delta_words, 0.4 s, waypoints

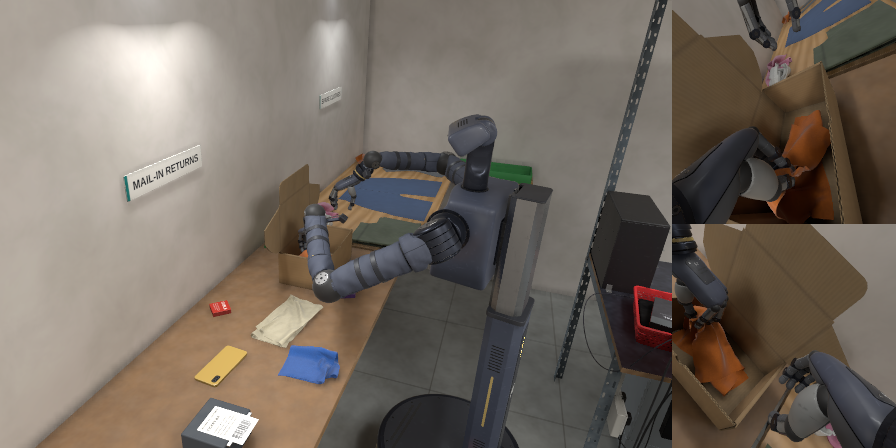R 48 729 1795, -2 100 0, -100 -2 8, 40, tips 15 19 124, 21 75 125, 4 74 125, -12 75 121, -27 76 110. L -57 829 1585, 0 100 -2, 18 -2 -98, 0, tips 14 -37 125, 21 -50 126, 4 -49 126, -13 -47 122, -28 -49 109. Base. Camera 1742, 1 41 91, 100 -3 0

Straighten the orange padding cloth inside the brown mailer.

R right 17 up 17 near 5 tipnear 15 cw 9 tipleft 2 open 1t500499500i500501500m500501500r500501500l500502500 L left 4 up 89 away 1 tipaway 5 ccw 17 tipleft 2t505467484i498519491m501508495r500499500l500500500 B500500500
